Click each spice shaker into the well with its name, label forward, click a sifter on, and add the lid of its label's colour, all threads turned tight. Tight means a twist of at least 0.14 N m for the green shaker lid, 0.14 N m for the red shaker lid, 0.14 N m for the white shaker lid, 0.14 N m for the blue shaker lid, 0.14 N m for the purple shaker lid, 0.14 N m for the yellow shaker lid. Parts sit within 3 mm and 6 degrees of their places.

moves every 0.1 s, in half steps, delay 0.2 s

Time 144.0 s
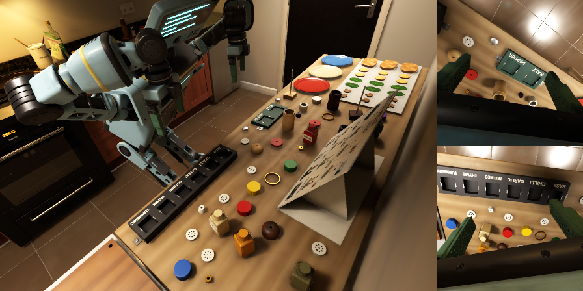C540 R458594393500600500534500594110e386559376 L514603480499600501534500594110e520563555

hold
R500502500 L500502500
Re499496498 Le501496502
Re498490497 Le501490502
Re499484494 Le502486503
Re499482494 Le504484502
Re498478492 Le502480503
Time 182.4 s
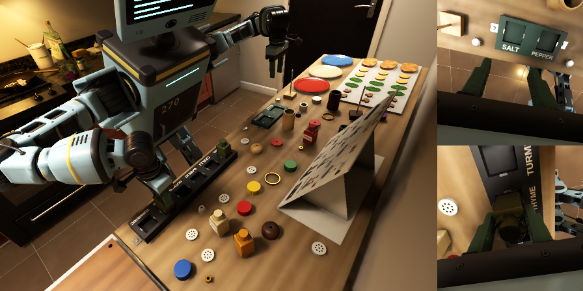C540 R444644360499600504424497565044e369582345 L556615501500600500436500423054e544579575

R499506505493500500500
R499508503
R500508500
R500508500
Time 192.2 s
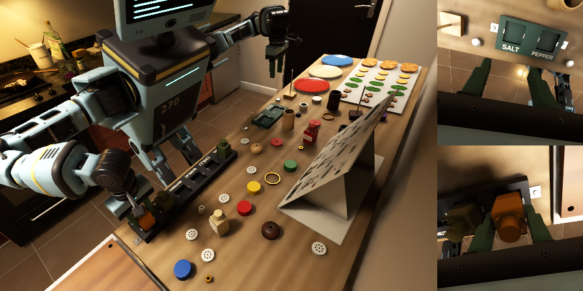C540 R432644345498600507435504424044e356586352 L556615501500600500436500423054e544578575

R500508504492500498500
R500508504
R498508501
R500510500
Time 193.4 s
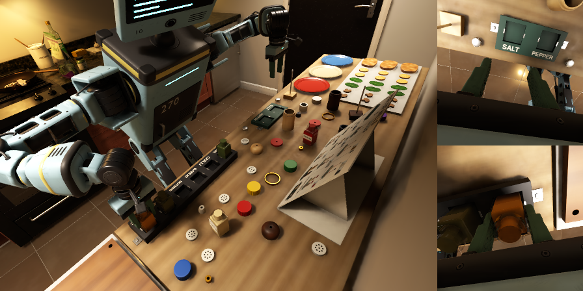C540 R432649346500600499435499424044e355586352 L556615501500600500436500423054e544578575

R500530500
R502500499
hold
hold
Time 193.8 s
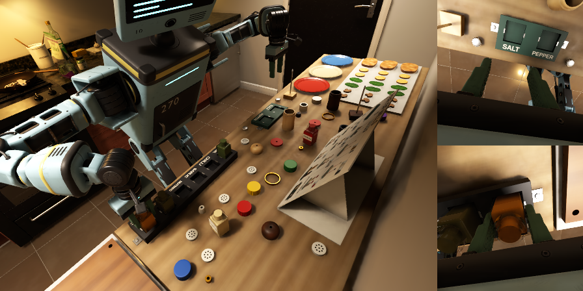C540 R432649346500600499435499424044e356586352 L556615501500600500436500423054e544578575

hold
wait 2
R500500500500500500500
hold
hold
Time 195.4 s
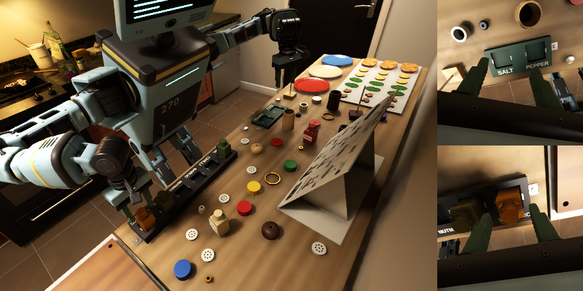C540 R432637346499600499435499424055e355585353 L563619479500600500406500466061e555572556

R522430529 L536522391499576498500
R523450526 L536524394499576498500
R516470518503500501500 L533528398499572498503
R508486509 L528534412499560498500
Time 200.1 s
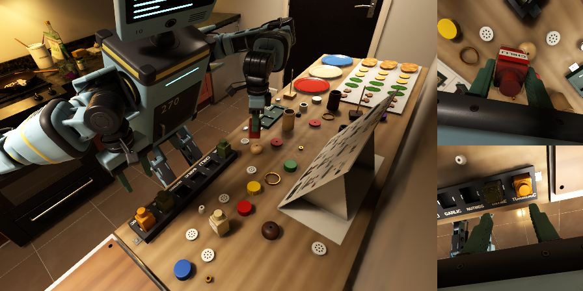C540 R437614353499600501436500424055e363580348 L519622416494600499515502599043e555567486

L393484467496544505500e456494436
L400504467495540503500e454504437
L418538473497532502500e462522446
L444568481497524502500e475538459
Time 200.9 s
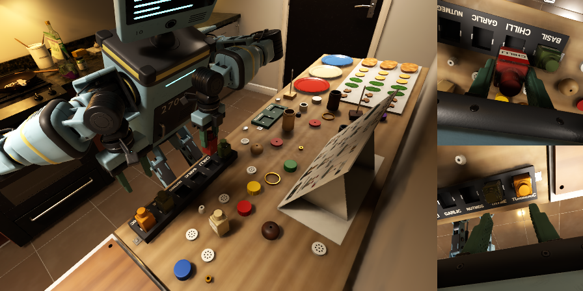C540 R437614353500600501436500424055e363580348 L482629404490599499563507577043e540572462

L500522500498500501500
hold
L501498502500500500500
hold
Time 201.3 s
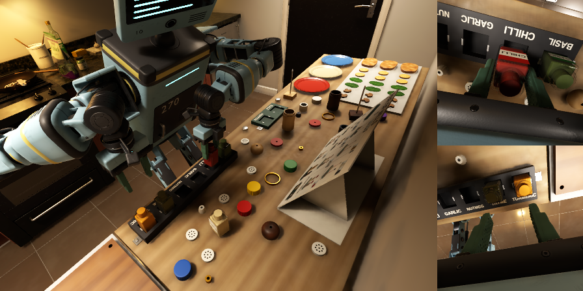C540 R437614353499600501436500424055e363580348 L481640404489599499563508577043e540577461

hold
L501502502503500501500
L503506505504500502500
L504510507504500502500
L503510505
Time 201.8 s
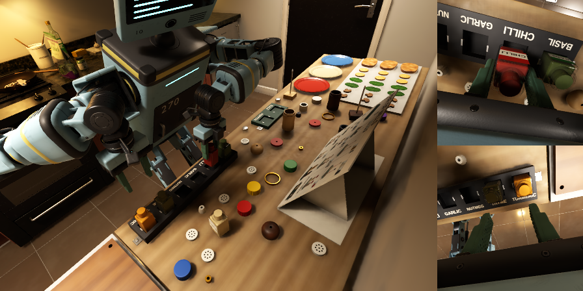C540 R437614353499600501436500424055e363580348 L482640404489599499563508577043e540577461

L501510502
L503508501
L505506501
L504506500501500497500
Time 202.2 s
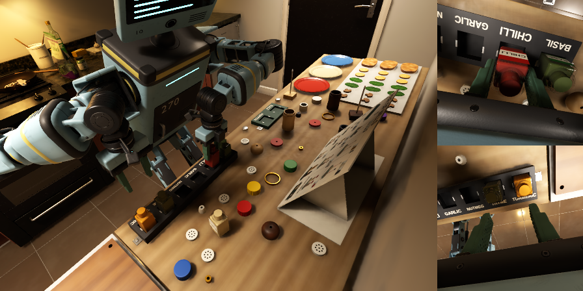C540 R437614353499600501436500424055e363580348 L482643405488599501563507577043e541579462

L501508502500500493500
L498508501501500490500
L498508501503500489500
L498508501504500491500
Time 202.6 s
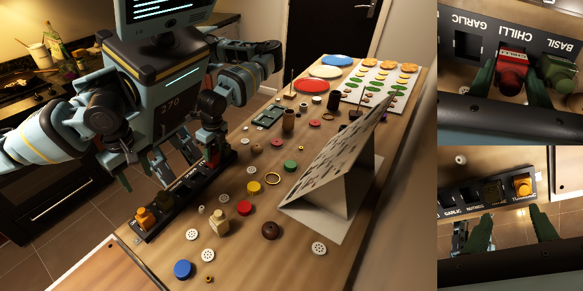C540 R437614353499600501435500424055e363580348 L482644405490599501564506577043e540579461

L497508502502500492500
L496508500502500492500
L497508502
L500508500501500497500
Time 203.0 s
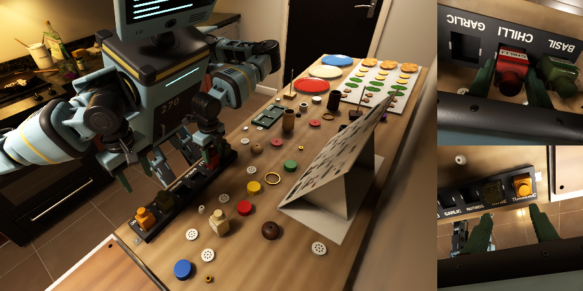C540 R437614353499600501436500424055e363580348 L482646405496600502564501577043e537578459

L500510500
L500510500
L500508500
L499508503
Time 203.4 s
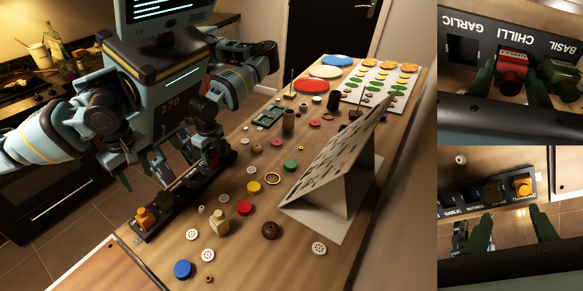C540 R437614353499600501436500424055e363580348 L481648405499600502564499577043e536579457

L501514502
L501518502
L501522502
L501524502
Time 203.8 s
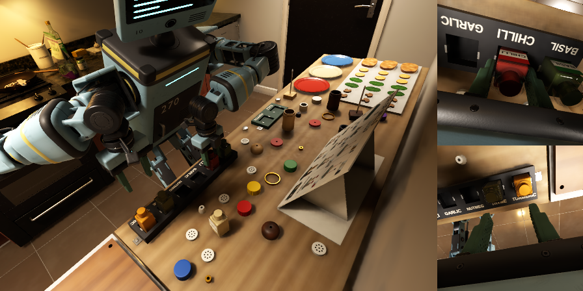C540 R437614353499600501436500424055e363580348 L481649405499600502564499577043e536579457

L501528502
L501532502
L502500499500500500500
hold
hold
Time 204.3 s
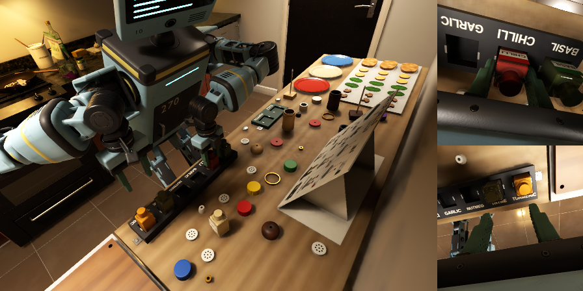C540 R437614353499600501436500424055e363580348 L481649405499600501564499577043e536579457

hold
hold
hold
R508502490500488500500 L501500502503500501511
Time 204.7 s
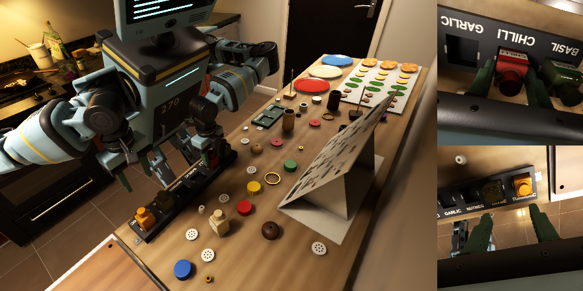C540 R437614353500600501435500424055e363580348 L481649405499600501564499577043e536579457

R518504480500474500503 L501498502
R531506467500456500500 L500480500
R542506458500442500500 L500458500
R551508445499426498500 L501432502
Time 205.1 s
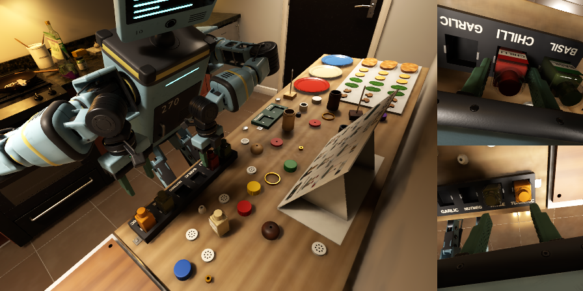C540 R440614350499600501446500416058e365580347 L481648406499600503564499577054e536579457

R558510438499416498503 L506410506
R561510435499412498500e556490480 L516402518
R563510431497408499500 L526406535500498500500
R563508431497408499500 L544422557
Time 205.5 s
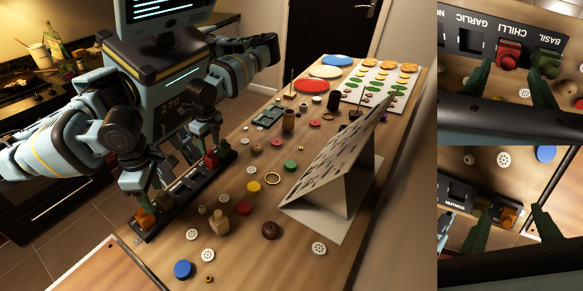C540 R451616337499600501501501400061e375579343 L482632406499600502564499577054e537572459

R563510434497408499504 L558444575500498500500
R564508433499408498500 L567464586500496500500e559478593
R565510430497408499500e573494493 L570480591e556486599
R563514431497408499500e578492497 L574488593502498499500
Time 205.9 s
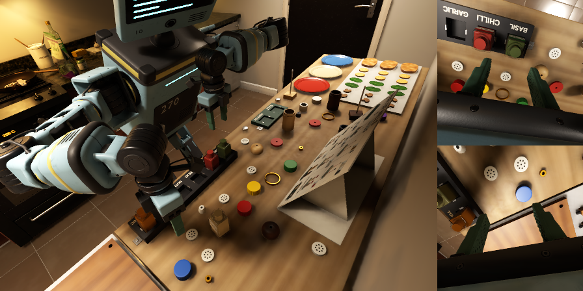C540 R464619322499600501565501424065e389578340 L493616420499600501563499578054e546563471

R559516436497414499503 L574490593502496499500
R551524445497426499500 L573492596
R543530455497440499500 L573492596500498500500
R526530470497460499500 L574490593500496500500
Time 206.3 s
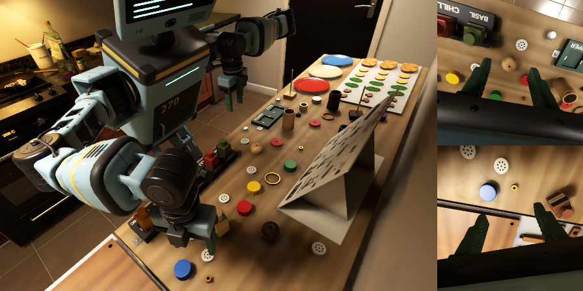C540 R477622308500600501598501480068e406577339 L509613440499600501561499579054e557562495

R514528484499480498500 L574490593502496499500e508514631
R505518492500492500500 L572490594e496516631
L572490594502498499500e485520629
L574490593500496500500
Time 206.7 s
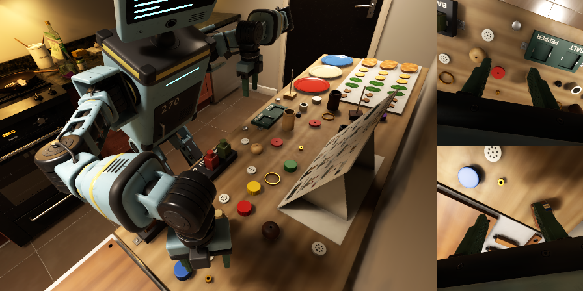C540 R482629303500600500600500505068e415580339 L525611461499600501559499581054e562566524

L574490593500496500500
L572492592502496499500
L571494590
L567504583502498499500
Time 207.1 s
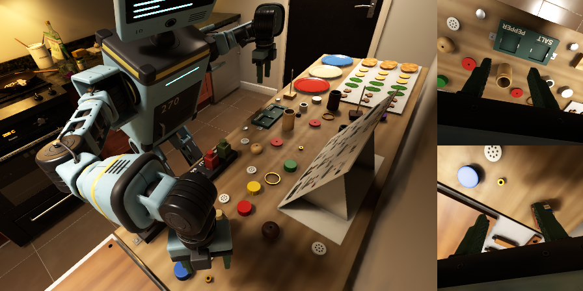C540 R482629303500600500600500506068e415580339 L541609482499600501557500582054e557572552

L558516572
L542526549501498497500
L521528527
L507518507
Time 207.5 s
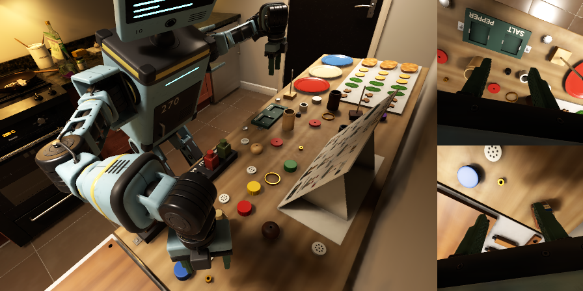C540 R482629303500600500600500506068e415580339 L554611499499600501556500583054e548578570

hold
hold
L500500500
B501500500
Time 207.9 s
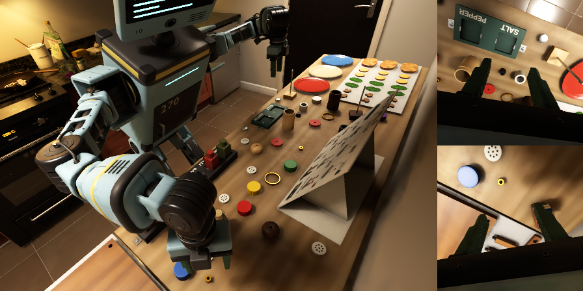C540 R482629303500600500600500506068e415580339 L556614501500600501555499583054e545580573

B510500500
B525500500
B539501500
B547501499
B547500499
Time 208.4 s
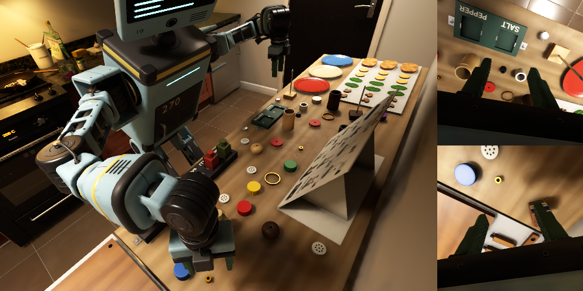C540 R485628300500600500600500506068e419580336 L559613499501600501555499583054e549580570

B538500500
B520500500
hold
hold
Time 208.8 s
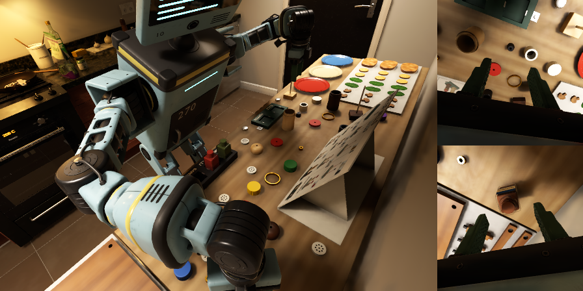C540 R502630287499600500600501505068e434580325 L576614485500600501556499583054e564580558

hold
hold
hold
hold
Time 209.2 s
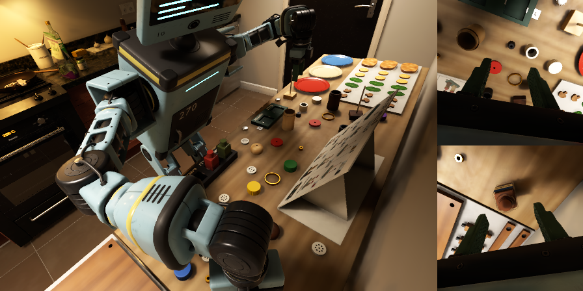C540 R501628287500600500600500505068e434580324 L575614485500600501556499583054e565580558

hold
R493512500
R488526500500502500500
R486528499
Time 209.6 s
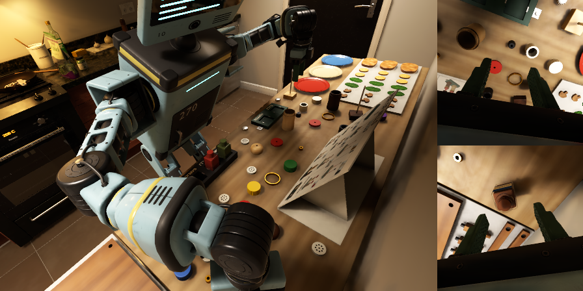C540 R502629287500600500600500505068e435580324 L576614485500600501556499583054e565580558

R487522501
R491514501
hold
hold
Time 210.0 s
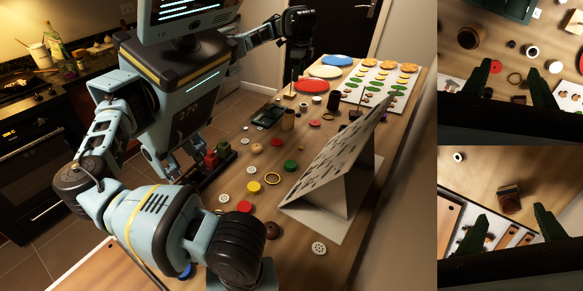C540 R499634287500600500600500504068e431582323 L576614485500600501556499583054e565580558

R503518498
R503538498499498498500
R502552496
R501554497500498500500
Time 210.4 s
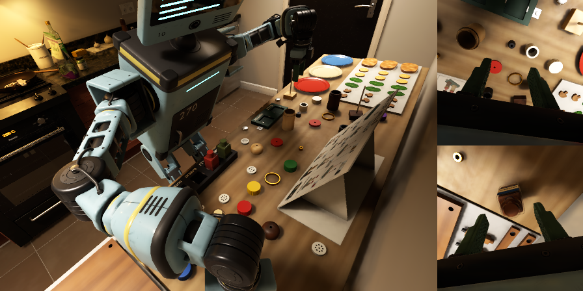C540 R499636287500600500600500504068e431583323 L576614485500600501556499583054e565580558

R500550500
R500540500
R500522500
hold
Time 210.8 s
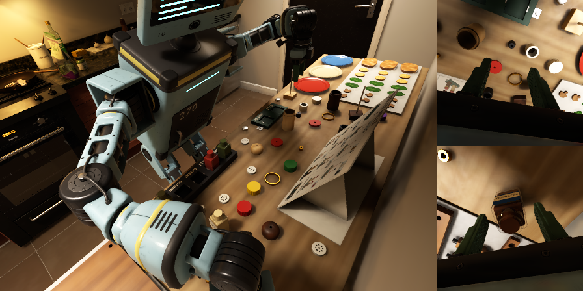C540 R499647286500600500600500506068e432588323 L576614485500600501556499583054e565580558

R500500500
R500500500500500500467
hold
hold
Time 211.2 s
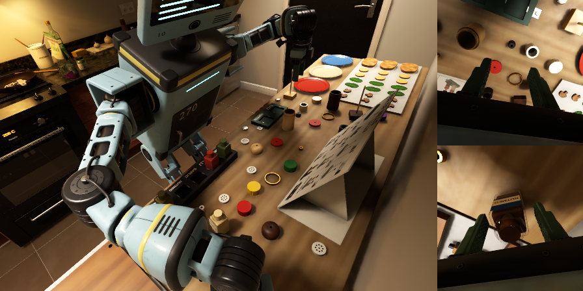C540 R499650286500600500600500506068e432589323 L576614485500600501556499583054e565580558

hold
hold
hold
R499484503
R497464507502496499500
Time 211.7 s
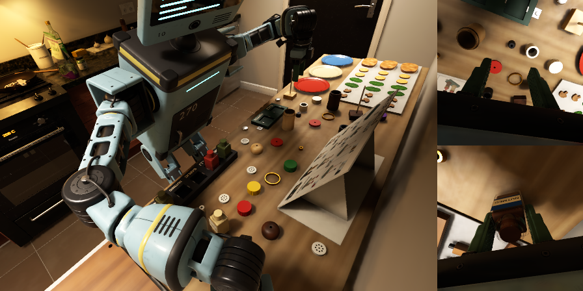C540 R499650286500600500600500506044e432589323 L576614485500600501556499583054e565580558

R495444522502484499500
R490436541503470501500
R485434563507456500500
R479436581509444499500
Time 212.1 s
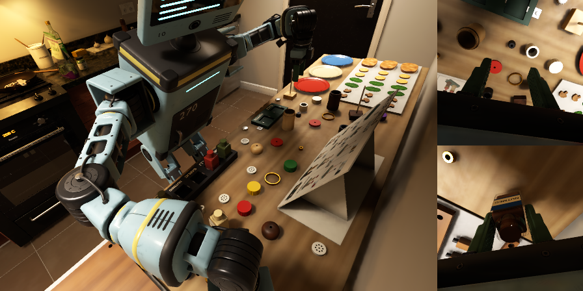C540 R499644288500600500599499511044e429587323 L576614485500600501556499583054e565580557

R477442589509438499500
R477446589509438499500e463478501
R480454578509446499500
R485462563508456498500
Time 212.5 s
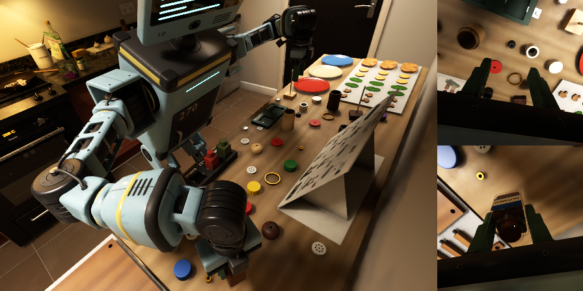C540 R495630304500600505588497548044e421582323 L576614485500600501556499583054e565580557

R489472547506468499500
R493482530504480500500
R497492514502490499500
R500496504502496499500
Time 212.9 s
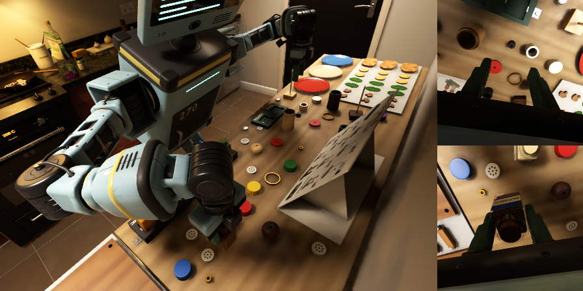C540 R492621318499599510566493574044e417579323 L576614485500600501556499583054e565580557

hold
R500500500
hold
hold
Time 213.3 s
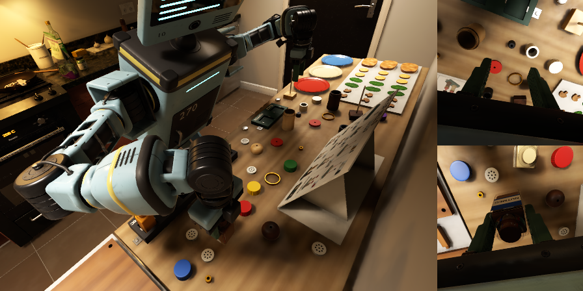C540 R491620320499599512563491578044e416579323 L576614485500600501556499583054e565580557

B496500500
B484500500
B469501500
B455501500
B448501500
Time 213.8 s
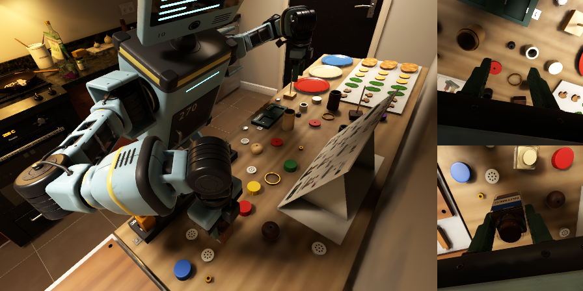C540 R490621321499599512563492577044e414579325 L575614486500600501556499583054e563580559

B447501500
B452501500
B462500500
B477500500
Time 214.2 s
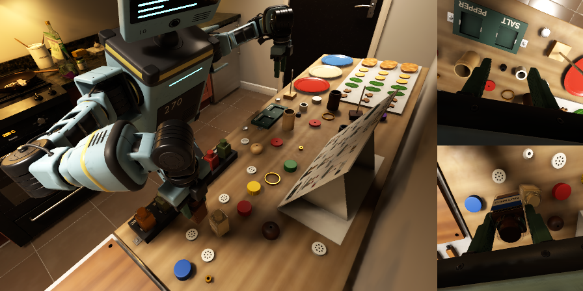C540 R473620336499599511563492577044e398579338 L557614500500600501556499583054e547580573

hold
hold
hold
hold
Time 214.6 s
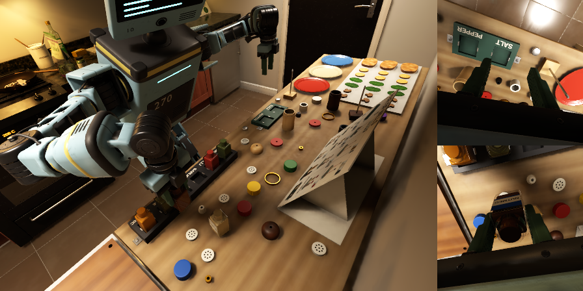C540 R463620344500599511563491577044e389579346 L548613508501600501556499583054e538580580

hold
hold
hold
hold
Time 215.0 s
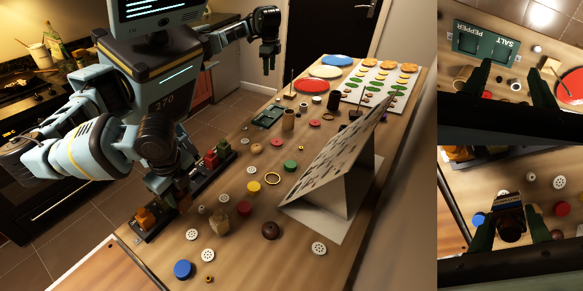C540 R465620343499599511563491577044e390579345 L549614507500600501556499583054e539580580

hold
hold
R493496523
R487494548
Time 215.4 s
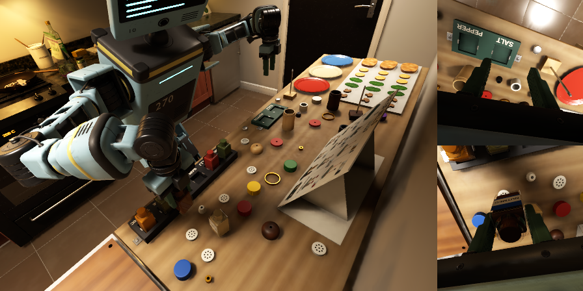C540 R465620342499599511563492577044e390579345 L549614507500600501556499583054e539580580

R479490576500502500500
R472492599
R468510609
R472536599501502502500
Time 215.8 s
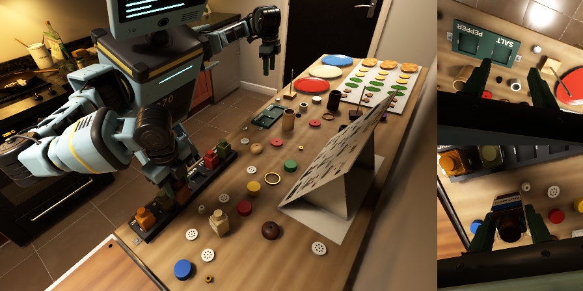C540 R462619352499599511563492577044e387579346 L549614507500600501556499583054e538580580

R480566571e493518500
R487584541e493524500
R494574520e496522500
R498552508
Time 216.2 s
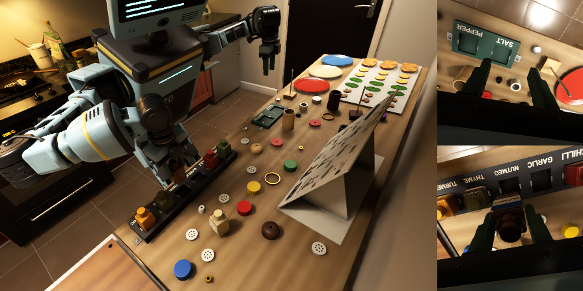C540 R457627372499599510564493576044e384582346 L549614507500600501556499583054e538581580

R500526500
R500508500
hold
hold
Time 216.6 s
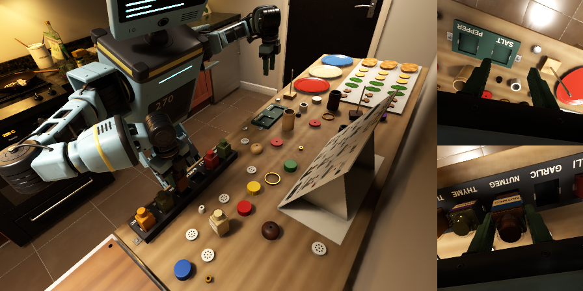C540 R456639375499599511564493576044e383585346 L549614507500600501556499583054e538580580

R502502499
R503506498501500502500
R502508496
R502508496
R502510499
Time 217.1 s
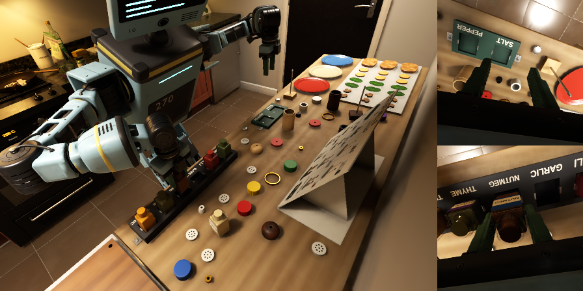C540 R457640375499599511564493576044e384586346 L549614507500600501556499583054e538580580

R500510500
R500508496
R500504493
R501506497497500499500
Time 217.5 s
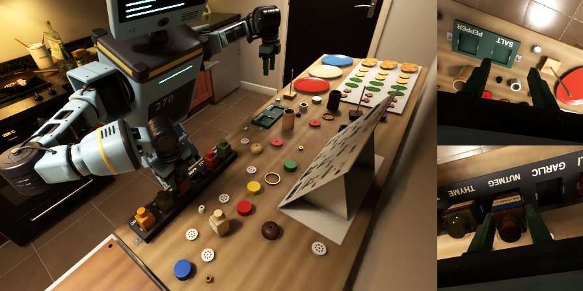C540 R457642374498599511564493576044e384587346 L549614507500600501556499583054e538580580

R500508500493500500500
R499508503490500499500
R499508503490500499500
R500508504493500500500
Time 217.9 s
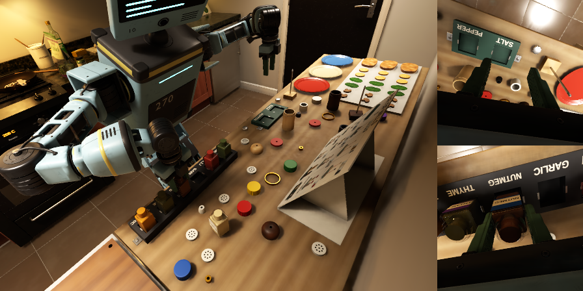C540 R457644374498600509564494576044e384587346 L549614507500600501556499583054e538580580

R499508505493500500500
R499508505492500498500
R499508503
R501508502498500501500
